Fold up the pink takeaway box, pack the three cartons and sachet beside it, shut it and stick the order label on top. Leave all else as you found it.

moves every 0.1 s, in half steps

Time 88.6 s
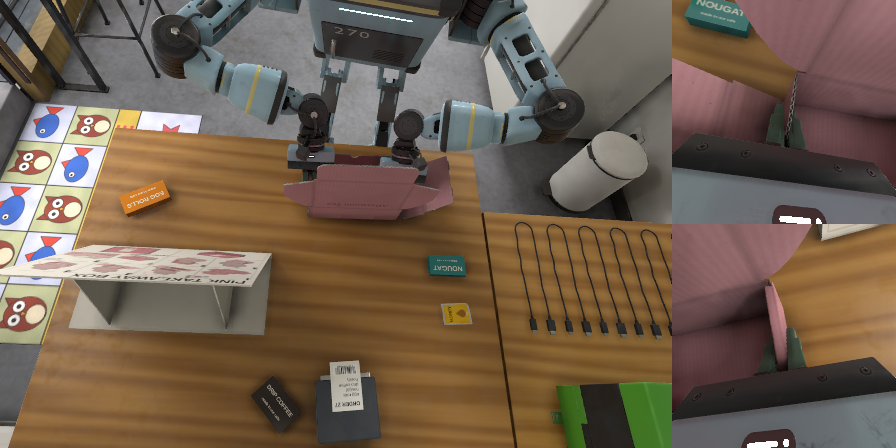C565 R500719366501579439400500500009e429653415 L556720360497573431400499504003e632658389

R502528498
hold
hold
R502536498
R502544498
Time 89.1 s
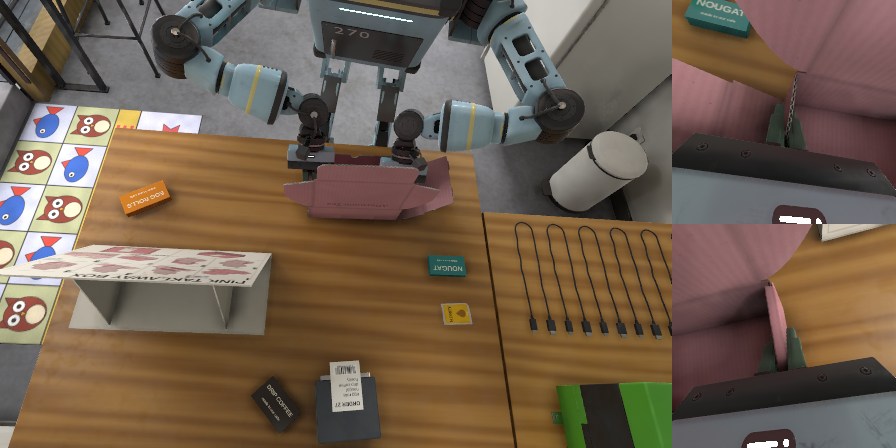C565 R500719366501579438400500500009e429653415 L556720360497573431400499504003e632658389

R502546498
R502546498496498499510
R502544498496498501504 L498524498498502500504
hold
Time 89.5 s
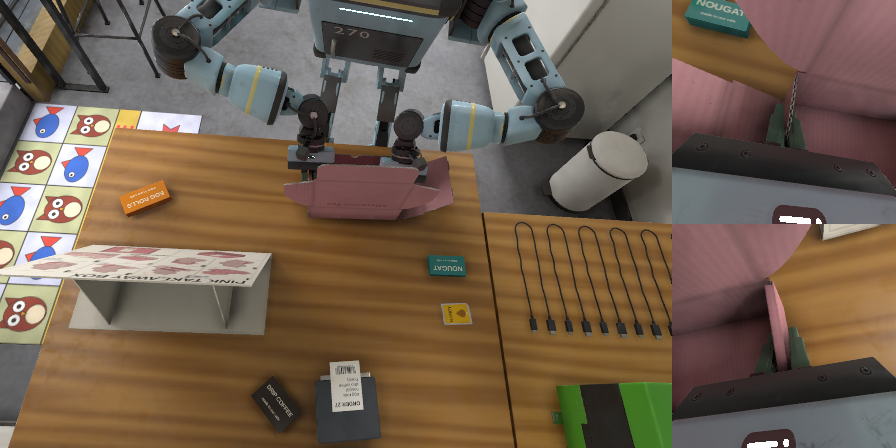C565 R501719366502579439400501499014e429654415 L556720360497573431400499503003e632658389

hold
R498540498494502503500
hold
hold
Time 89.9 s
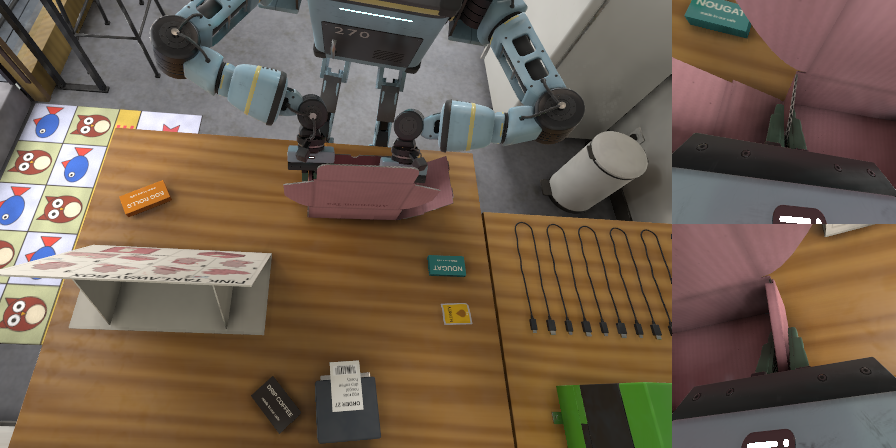C565 R501720366502580440400501498014e428653415 L556720360497573431400499503003e632658389

R499524496492502503486 L498512498498502498519
R499512496 L500498500498502498522
R501508496 L502474514
L502444531497502504500
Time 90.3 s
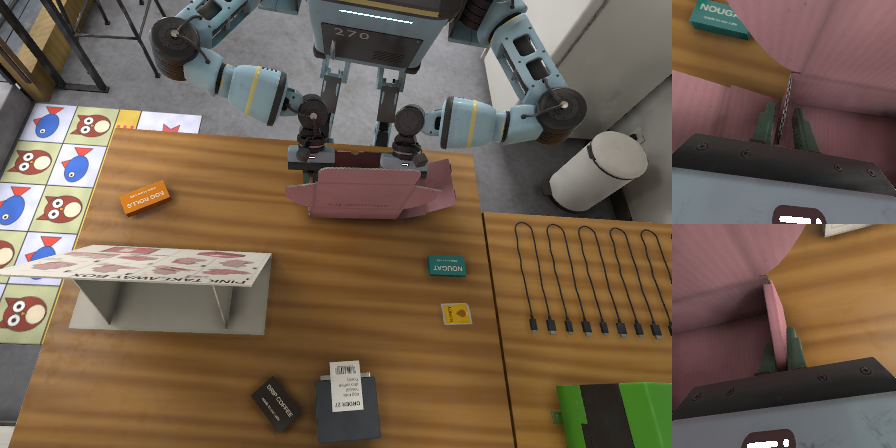C565 R501719366502580440400501498009e428653415 L556716363497573432400500505025e632657389

L503418539501502506500
L507402535507504511500e537438513
L516396518515508520500e568438536
L527400498524510528500e601448560
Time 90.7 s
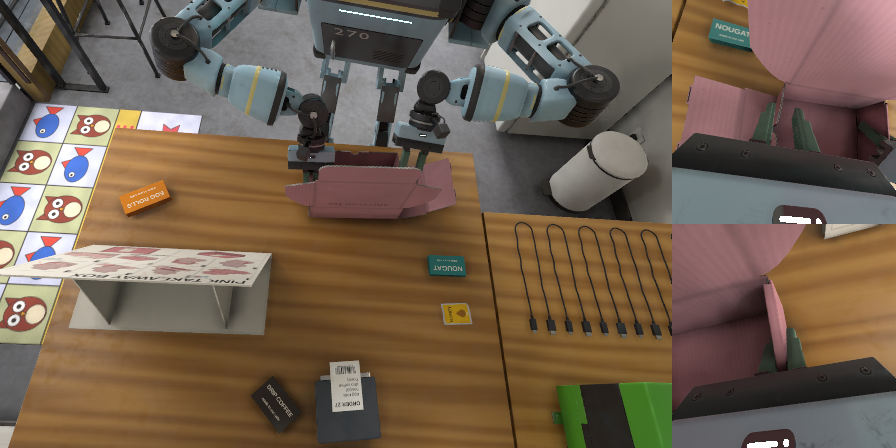C565 R501719366502579439400501498009e428654415 L559694369485577438401488509025e641646393

L545424480534514535500e621474587
L562454472537518539500e623498606
L576488478535518541500
L581514487529514538500
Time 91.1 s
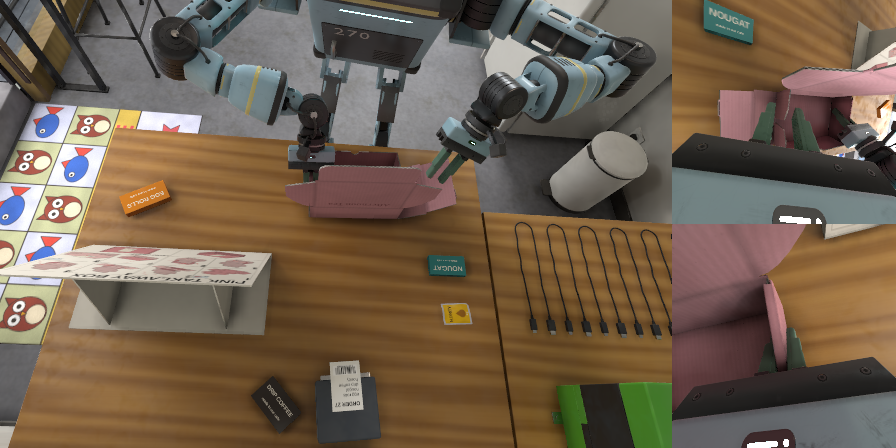C565 R501719366502579439400501498009e428654415 L573686365456582464411457514025e666644414

L583540497527508536500
L582556505523506535500
L577568513519502535500
L566576517517498535500
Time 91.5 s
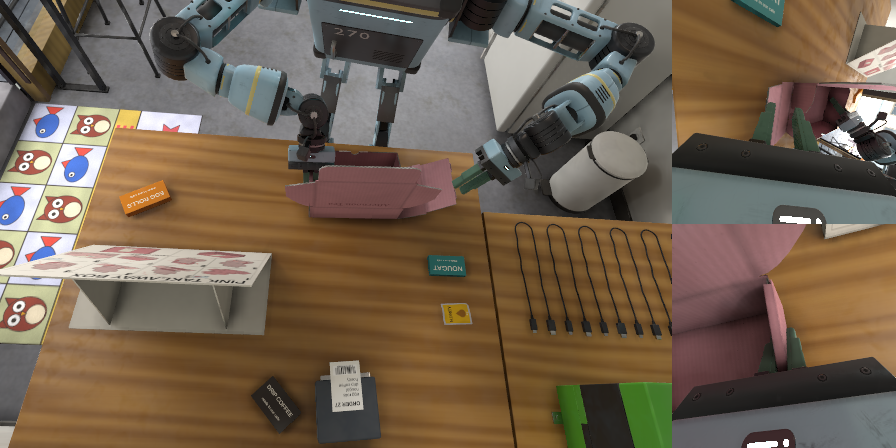C565 R501719366502580439400501498009e428654415 L591699366433571479426433507025e678650434

L548582517514498532500
L530584516510496530500
L502570512507498519500
L481550505503500508500
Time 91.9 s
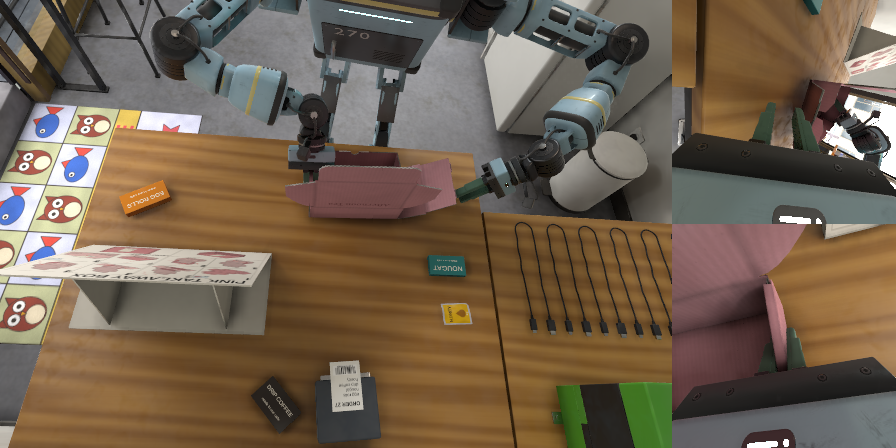C565 R501719366502579439400501498009e428654415 L595715369421559482440420500025e680654439

L482526502501500504500
hold
hold
hold
R496518497494502501506
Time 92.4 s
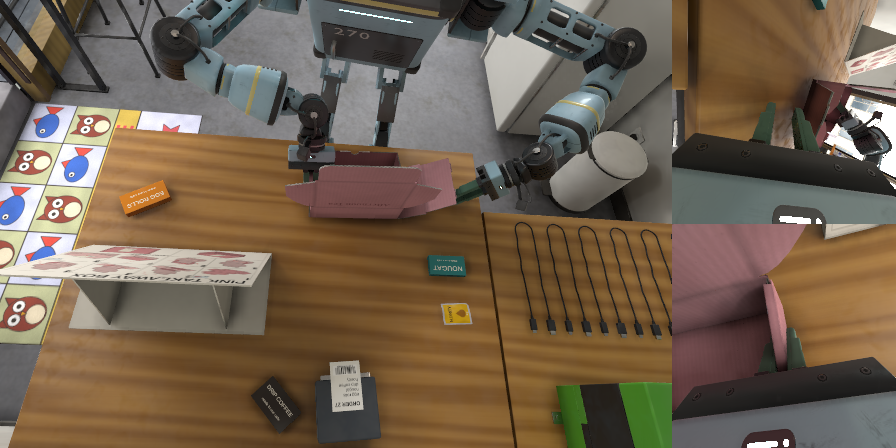C565 R501719366502579439400501498009e428654415 L593717369421558482441419500025e679655437

R498524498
R498530498e506518497
R498534498e506520497
R496540497
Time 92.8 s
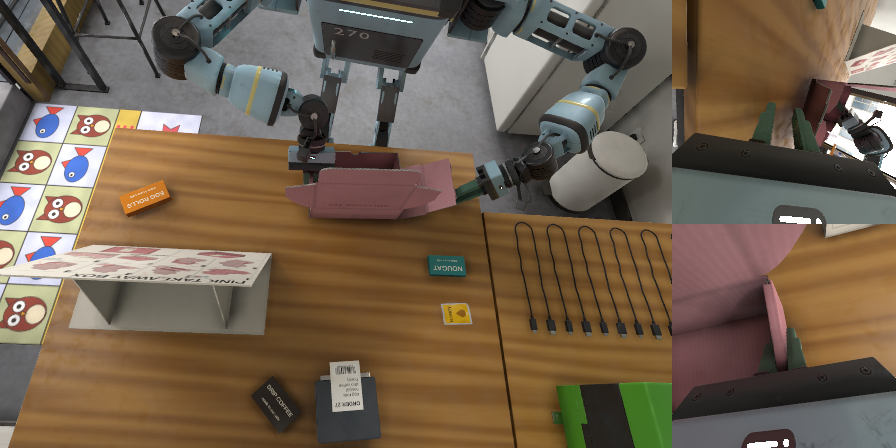C565 R501720366502580440400501498009e429653415 L593717369421558482441419500025e679655437

R496546497
R496548497492502501506
hold
hold
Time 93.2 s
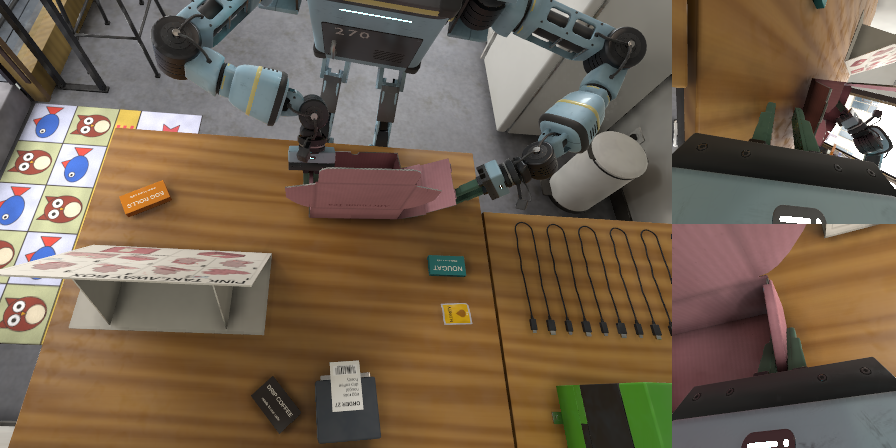C565 R501720366501580440400501498010e429653415 L593716370421558482441419500025e679655437

hold
hold
hold
hold
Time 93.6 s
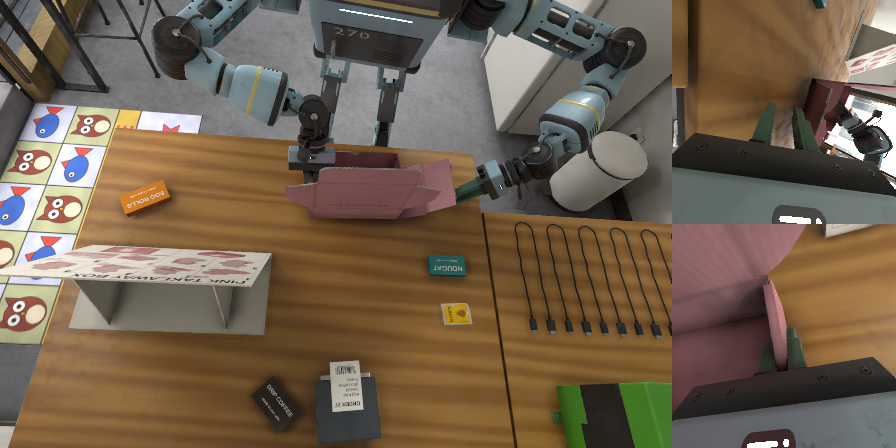C565 R501720366501580440400501498010e429653415 L593717370421558482441419500025e679655437

hold
hold
R498546498492502501510
R500546498492502501504
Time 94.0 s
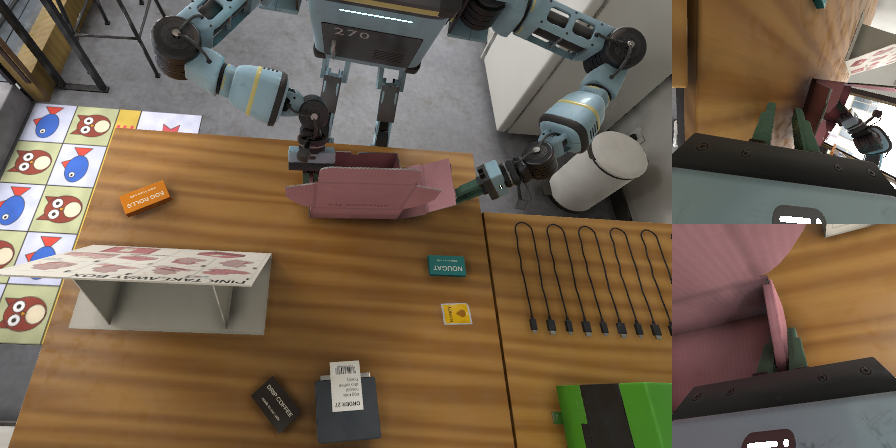C565 R501720366502580440400501498018e429653415 L593717369421558482441419500025e679655437

hold
hold
hold
hold
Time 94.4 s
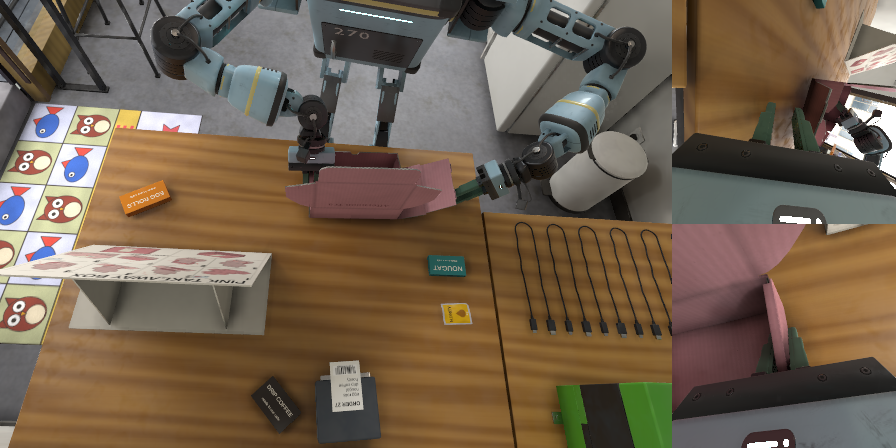C565 R501720366503580441400502498013e429654415 L593716369421558482441419500025e679655437

hold
hold
hold
hold
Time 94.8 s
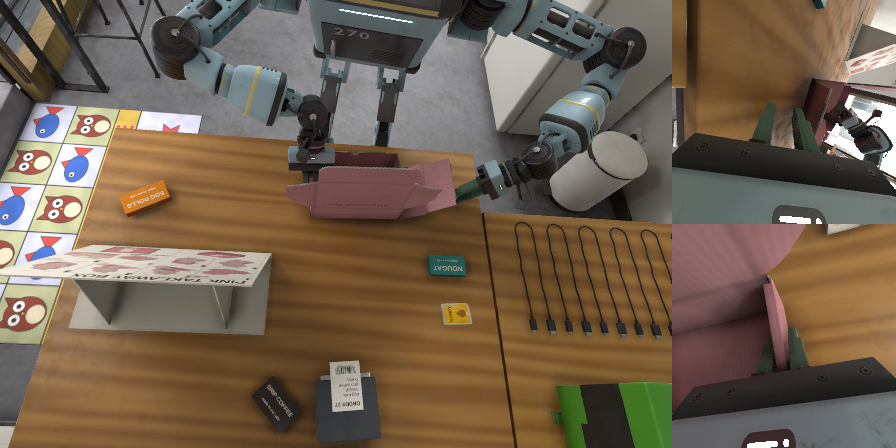C565 R501720366503580441400502498013e429653415 L593716369421558482441419500025e679655437

hold
R496526497
R496510497
R499508496
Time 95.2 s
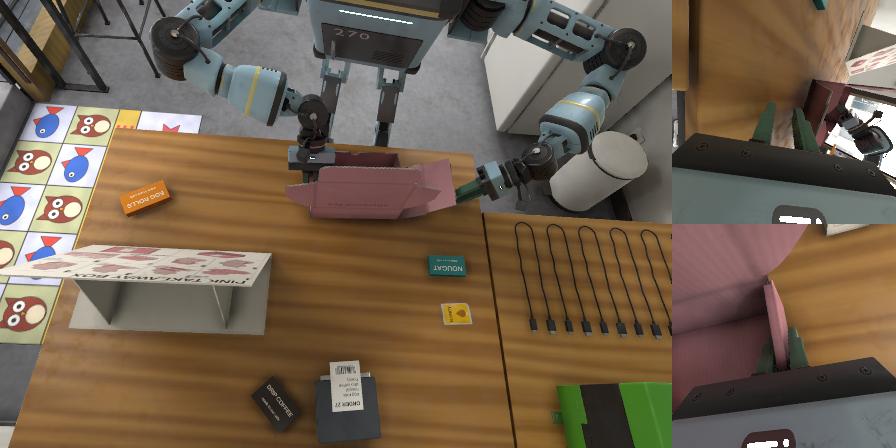C565 R501719366502580440400501498013e428653415 L593717369421558482441419500025e679655437

hold
L500502500
R500514500
hold
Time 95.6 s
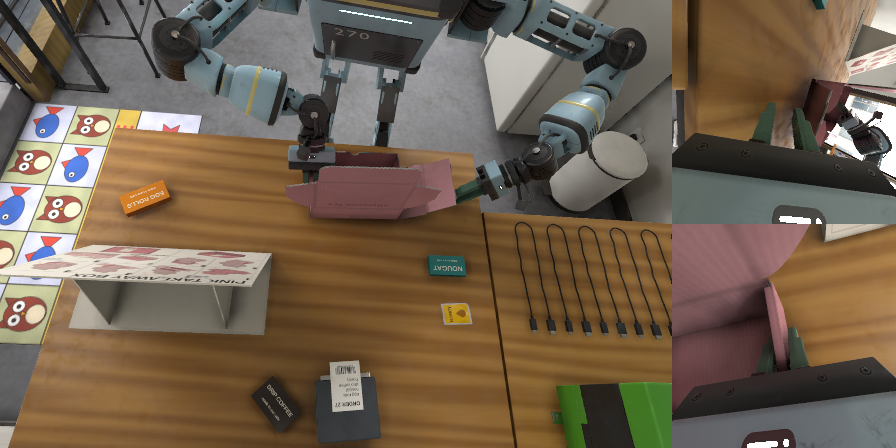C565 R501719365502578438400501498013e429654415 L593717369421558482441419500025e679655437

R500514502498502502508
R498512500497502508500
R496508499496502518500e525494483
R494504499497500524500
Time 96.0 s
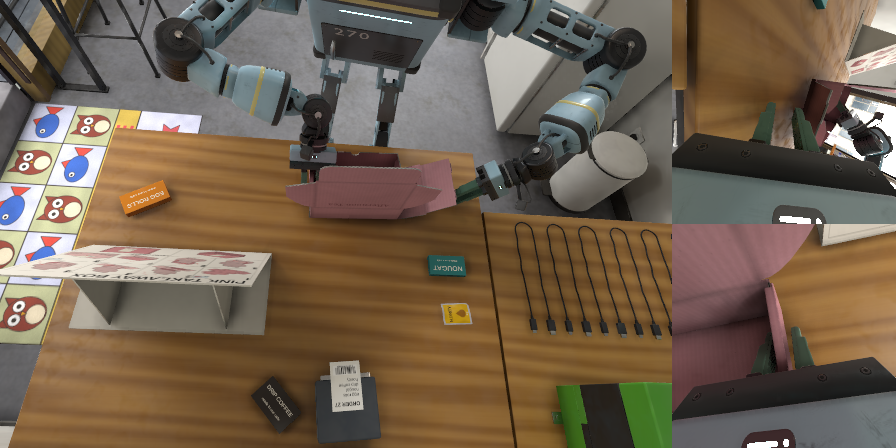C565 R501719365496578438400493498021e430653414 L593717369421558482441419500025e679655437

R494502499496500526500
R496506499495502520500
R498514500
R498522500
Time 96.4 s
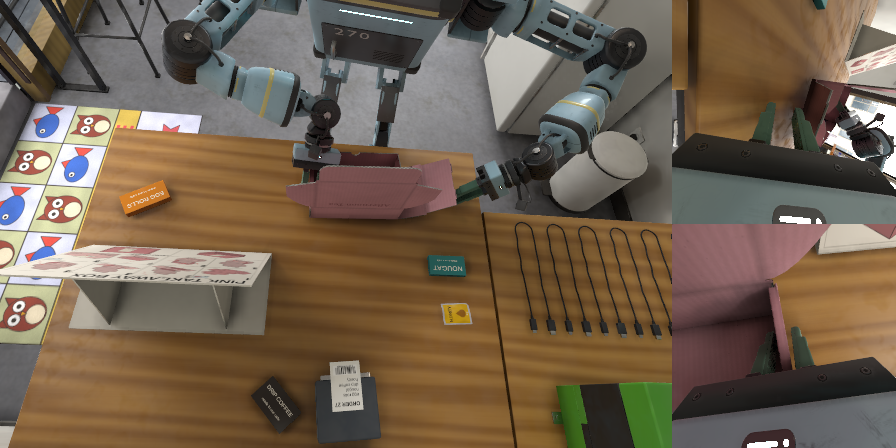C565 R500719365488576437401484498022e435651411 L593717369421558482441419500025e679655437

R498528500500502502500
R498532500
R498538500
R496538499
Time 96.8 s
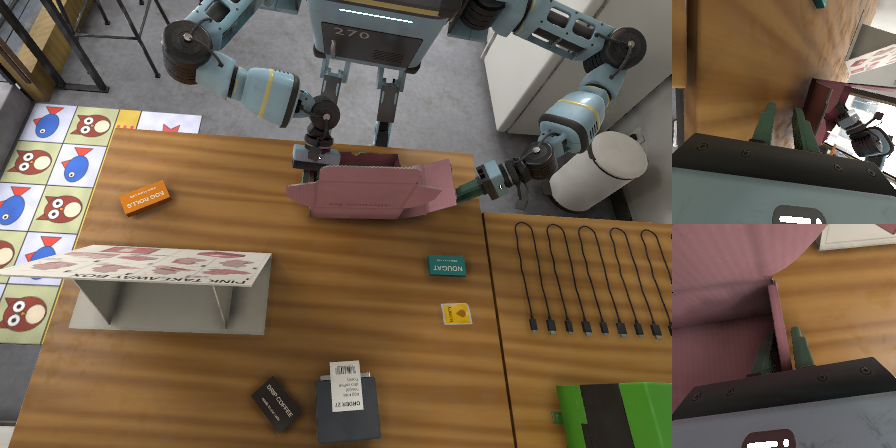C565 R500720366489578438401484498021e435652411 L593717370421558482441419500025e679655437

hold
R496536497
hold
hold
R497536495494502503497
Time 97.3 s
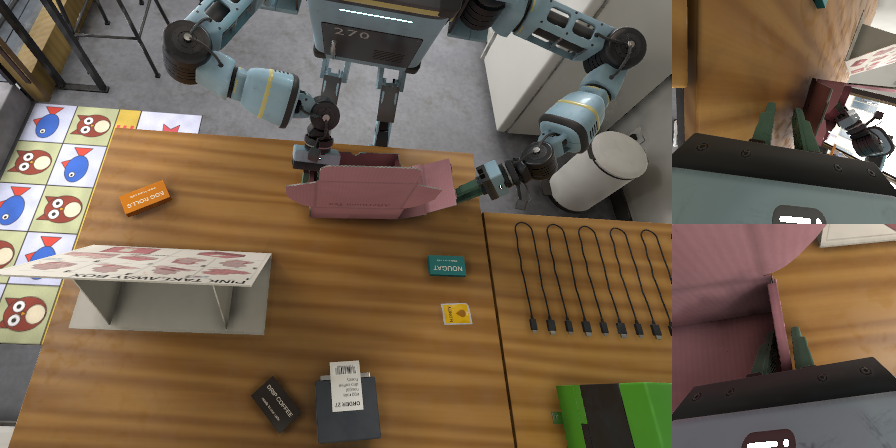C565 R500720366489579439401484498021e435652411 L593717370421558482441419500025e679655437

R497540495
R497538495491502505497
R495538495491504505497
hold
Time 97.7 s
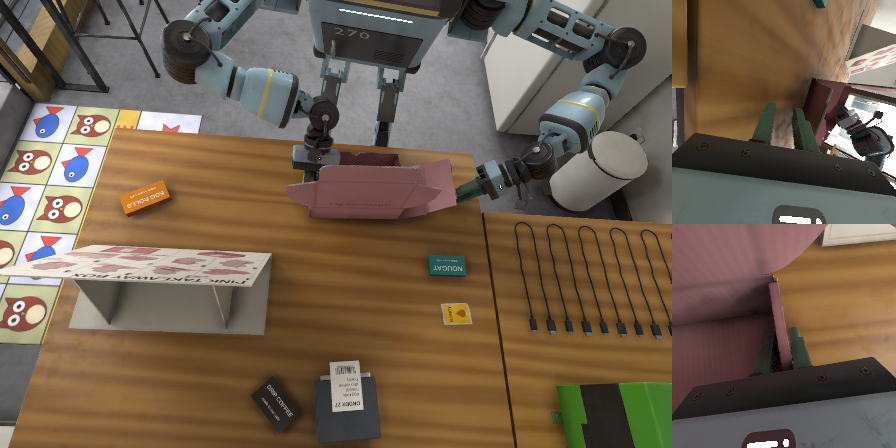C565 R501720366490579440401485497018e434652411 L593717370421558482441419500025e679655437

R495538495491504505497
R495538495491504507497
R495538495491504507497e515516492
hold
R495538495491504507497
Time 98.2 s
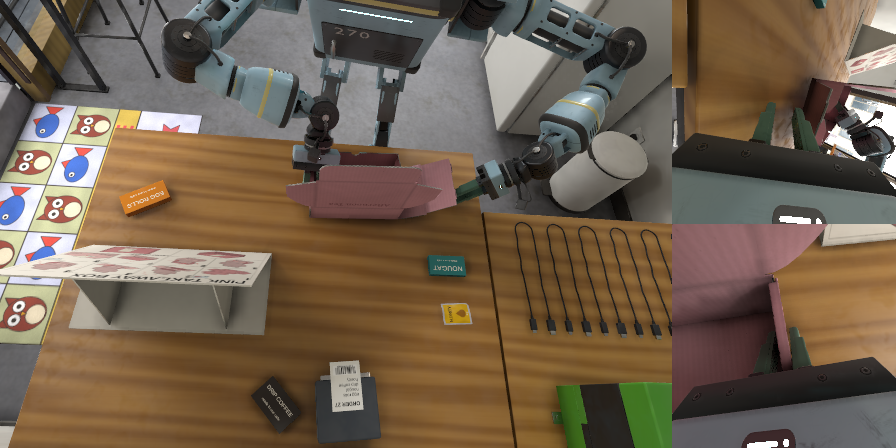C565 R501720366490579440401485497017e435651411 L593717370421558482441419500025e679655437

R495536495491504507505
R496518497
R498502498491504505497
R501496496491502495494
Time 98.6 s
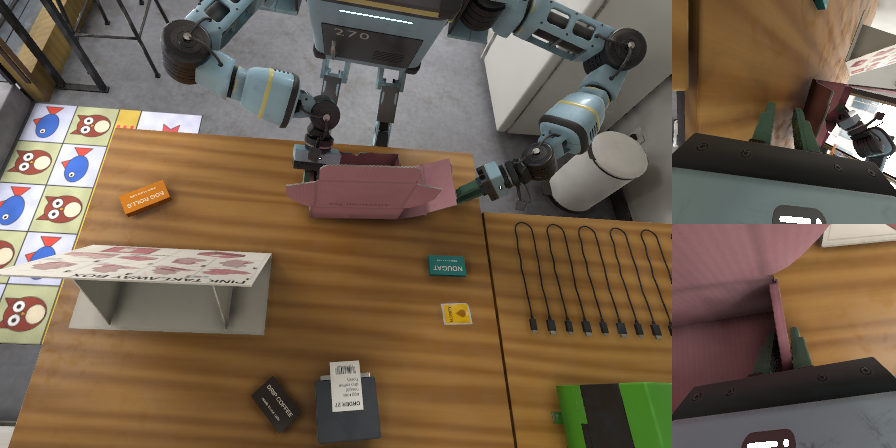C565 R501719366490579439401486497018e435651411 L593717369421558482441419499025e679655437

R501494496492502485500
R500492500495502481500
R502494500496500481500
R502496500498498488500
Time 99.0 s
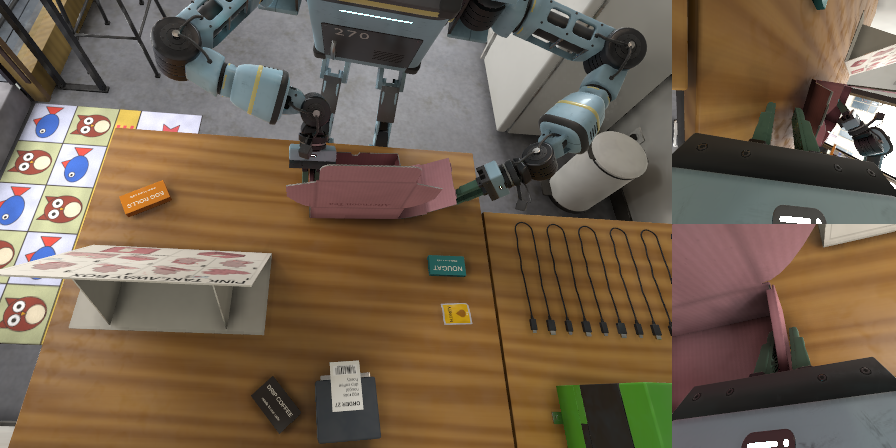C565 R501718365501578437400499498016e429653415 L593717369421558482441419500025e679655437

hold
hold
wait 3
R500500502
hold
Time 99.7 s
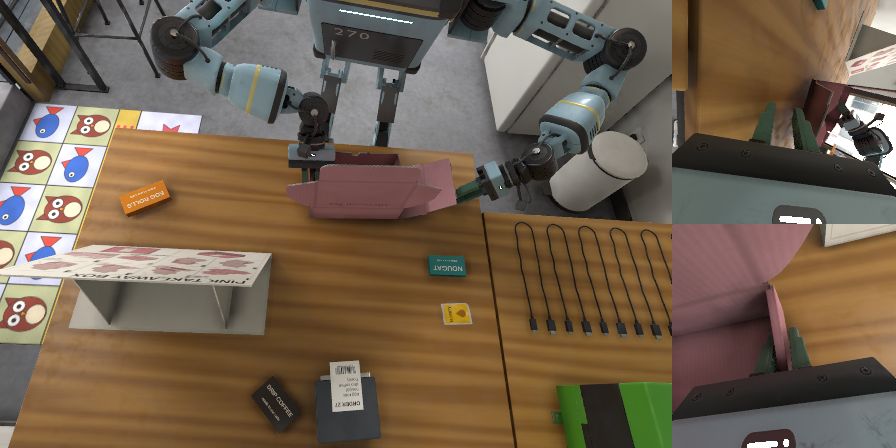C565 R501718366502578437400500497016e428653415 L593717369421558482441419500025e679655437

hold
hold
L510472497501500496515
L515440496501500492500
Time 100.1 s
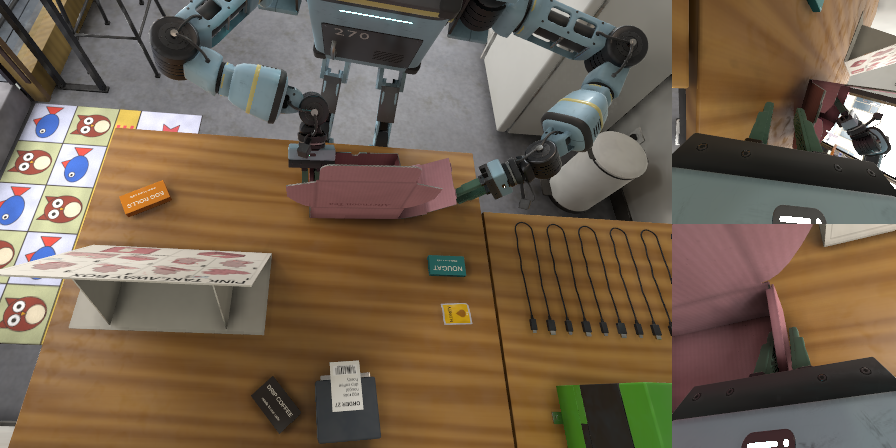C565 R501718366502578437400500497016e428653416 L595712369422560482439421499037e679655438

L497420494500502484500
L473414490499504476500
L453422490496502469500e486478456
L442436494493500463500
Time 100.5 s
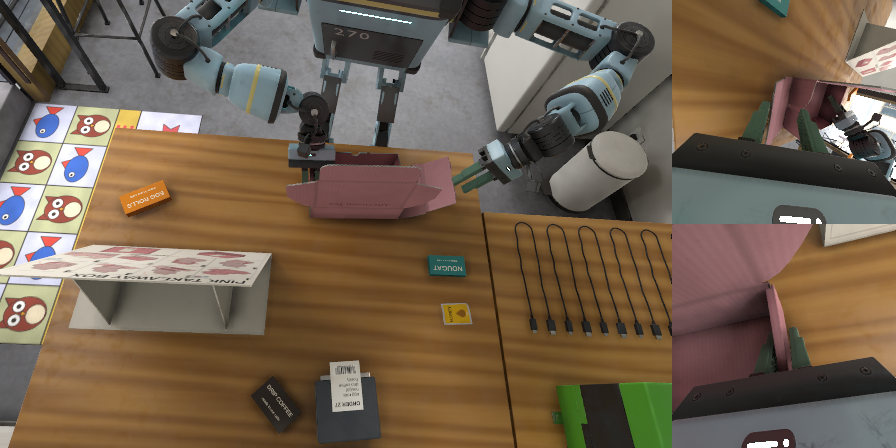C565 R501718366502578437400500497016e428653415 L588695367436574482424435502040e678650435

L439454504486496456500
L438476514478492453500
L436496522472488452500
L438512528468486453500
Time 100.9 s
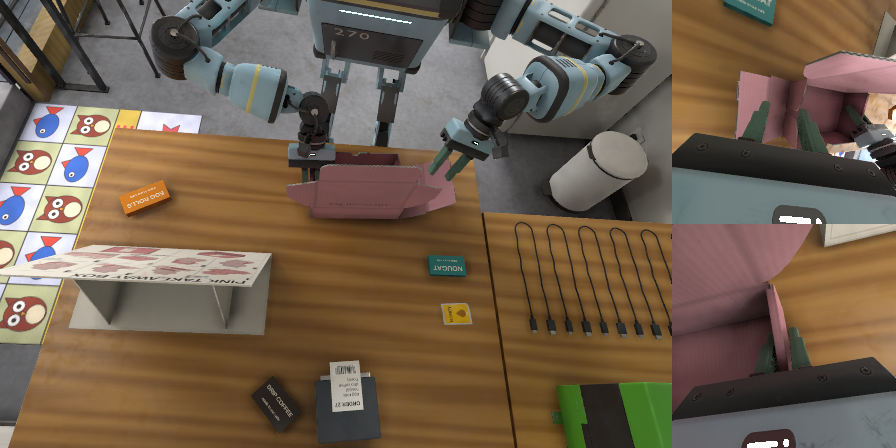C565 R501717366502578437400500497016e428653415 L574691371468587463406467505040e668645417

L435520532467486457500
L435526532469486463500
L437536530472488468500
L444550529476490472500
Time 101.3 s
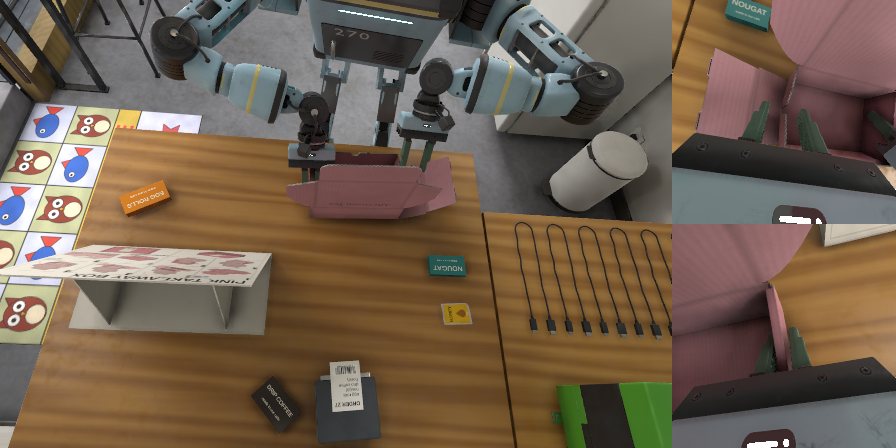C565 R501718366502578437400500497016e428653415 L560698378495581442400494500040e642644393

L460560511482492481490
L483566479
L500564458498500498500
L504556456
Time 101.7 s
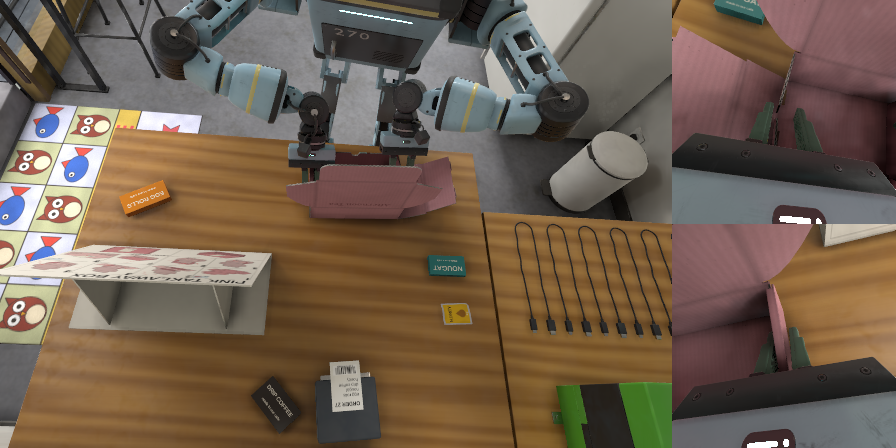C565 R501718366502578437400500497016e428653415 L557712373502578437400500498030e628651387

L502538468500500500470
L500518486
hold
L500500500
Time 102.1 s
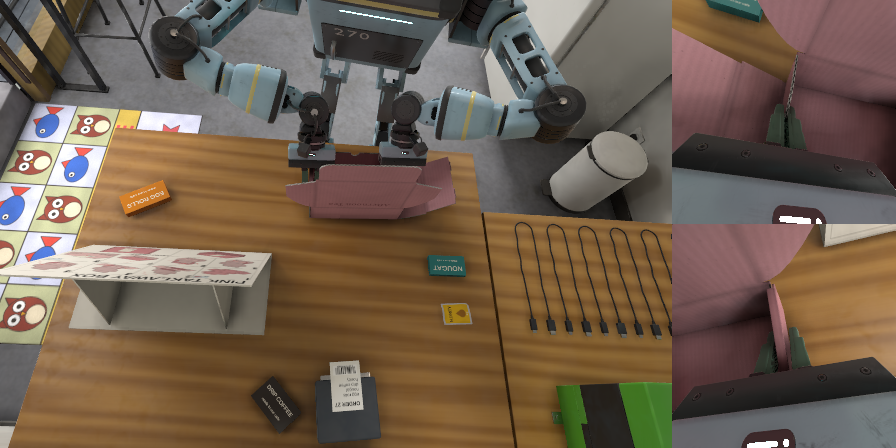C565 R501718366502578437400500497016e428653415 L557716370502578437400500497003e629654387

L500504500
L500510500
L500518500
L500526500
L500532500
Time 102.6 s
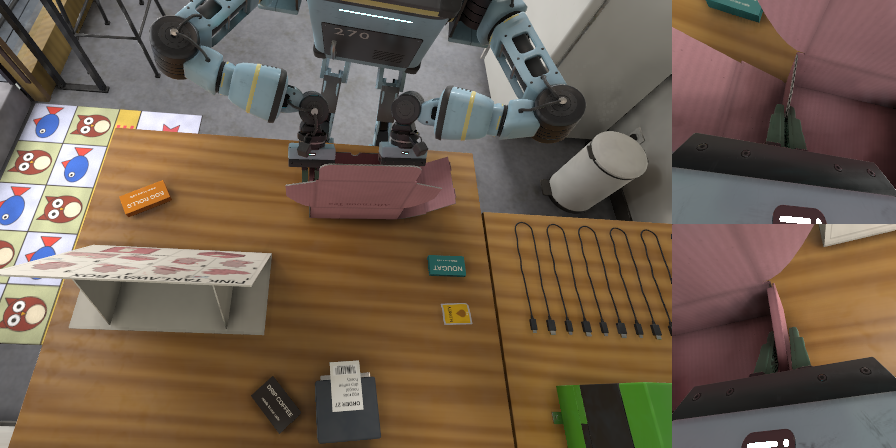C565 R501717366502577437400500497016e428653415 L557716370501577437400500497003e629654387

L500540500
L502544500
hold
hold
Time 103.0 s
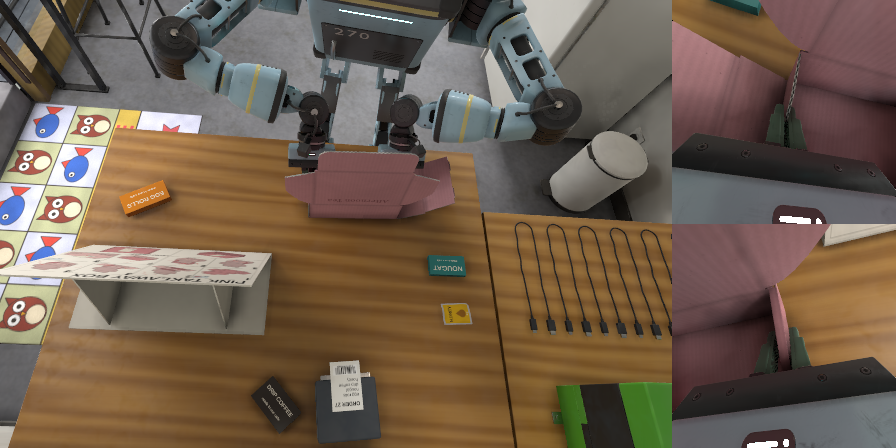C565 R501718366502578437400500497016e428653415 L556719370501577436400499497003e628656387

L502522498
hold
R498504498500500500497
R496508497500498500497e498496502
R494512499502498500497
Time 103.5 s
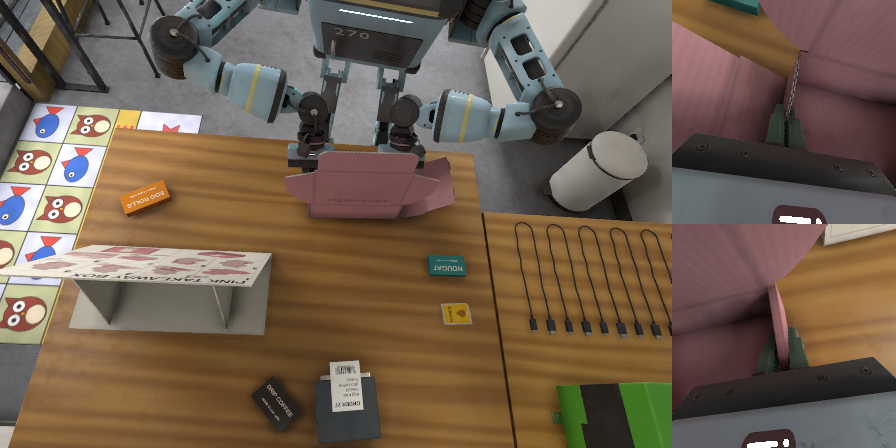C565 R501718366502577437400500497013e428653416 L556719370501577437400499497003e628656387

R496512497
R498516498500500500497
R498520498500500500500
R496524497
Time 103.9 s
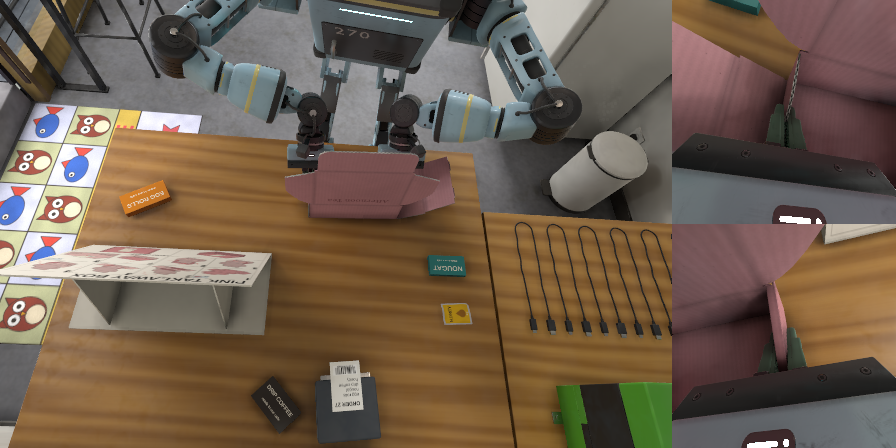C565 R501719366502578437400500497010e428653416 L556719370501577437400499497003e628656387

R496530497
R496534497
hold
hold
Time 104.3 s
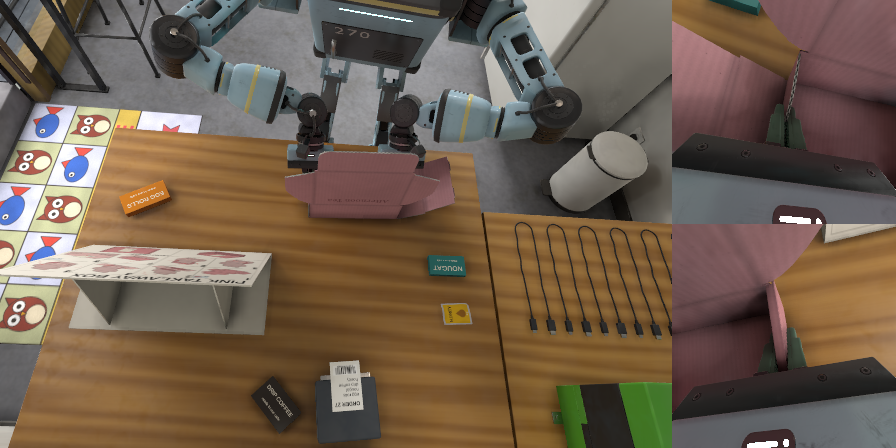C565 R501719366502578437400500497010e428654416 L556719370501577437400499497003e628656387

R496520497500500500495 L502512498502500498519
R496510497500500500495 L502498502502502498522
R496508497498500502495 L499466510500502502500
L497436522503502506500
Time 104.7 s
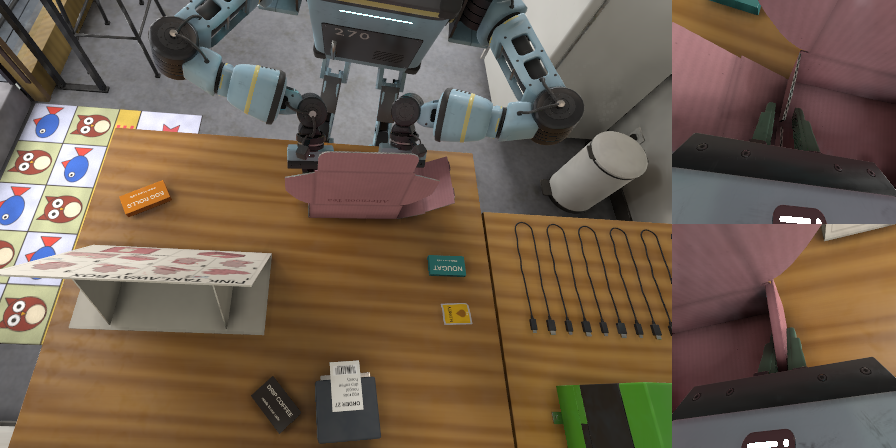C565 R501719366502579438400500497009e428654416 L557716371500578437400499498025e629655387

L499410520512504514500
L507396507523508525500
L524402489532512535500
L542420475534514543500
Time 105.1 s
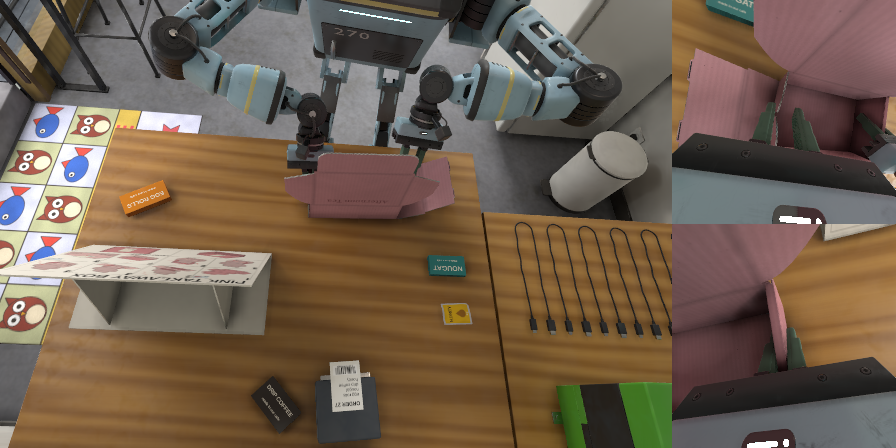C565 R500719366502579438400500497009e428654416 L559696373483586451402482503025e645644395

L564450474530514546500
L586480479526512544500
L596510489523508541500
L599534497517504541500
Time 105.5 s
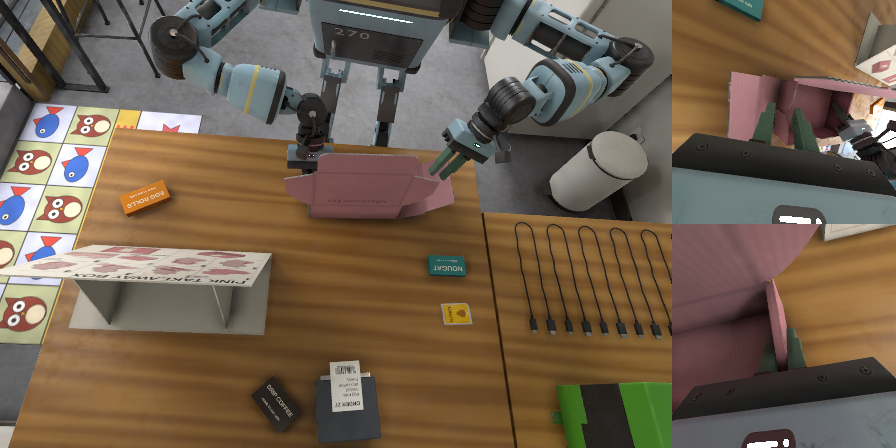C565 R500719366502579438400500497009e428654416 L576690369451583472413450504025e671648421

L590554504511502538500
L576564508509500536500
L557570510508500531500
L541574510504500529500
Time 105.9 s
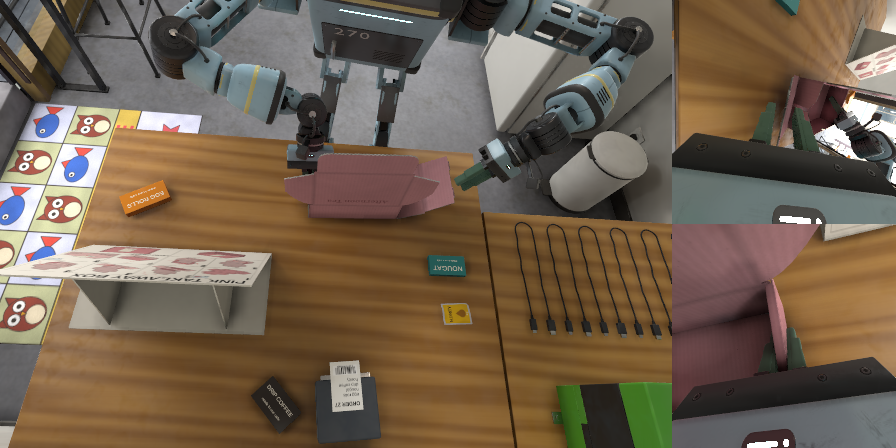C565 R500719366502579438400500497009e428653416 L593703371430568479431428500025e680651441

L513574508503500523500
L485570504502500514500
L477546503501500508500
L490518501
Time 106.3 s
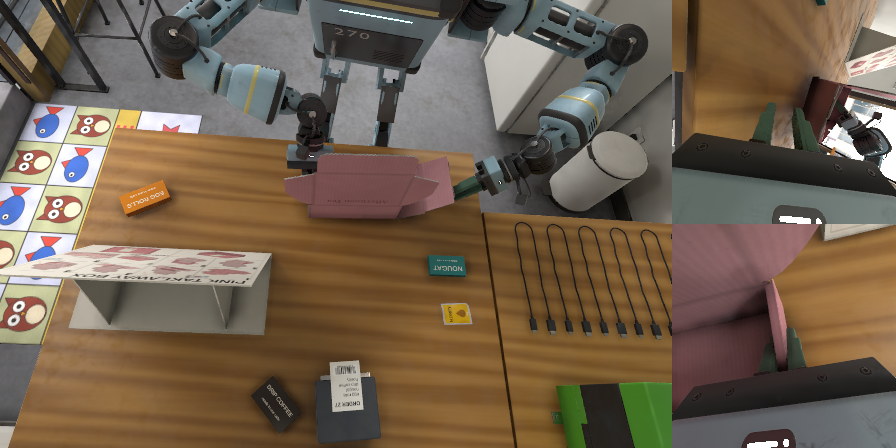C565 R500719366502579438400500497009e428653416 L593717372421558480441419498025e680655439

L498502500
hold
hold
hold
